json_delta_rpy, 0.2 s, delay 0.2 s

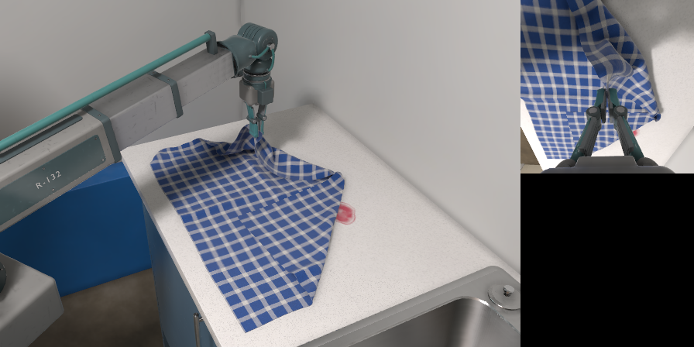R 754 -189 1035, 0 0 -100, 88 -47 0, 2. Base. Camera -268 -745 1726, 72 38 -58, 47 -88 1

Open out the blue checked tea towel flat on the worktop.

{"arm": {"position": {"x": 42.9, "y": 6.0, "z": -0.4}, "rotation": {"roll": -0.2, "pitch": -0.1, "yaw": 4.9}, "grip": 0.01}}
